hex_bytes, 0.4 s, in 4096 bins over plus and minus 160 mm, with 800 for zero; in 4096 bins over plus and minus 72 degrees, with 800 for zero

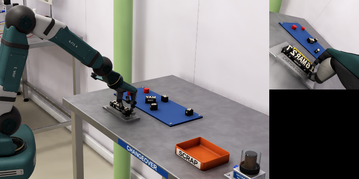R -17 695 1667, 4 100 0, 83 -3 55, 12, tips 14 29 124, 15 66 126, 6 44 64. Camera 736, 1 34 94, 100 -2 0

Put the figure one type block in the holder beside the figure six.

8038007E3800800800D7B7F273282B7E38E4831800800800
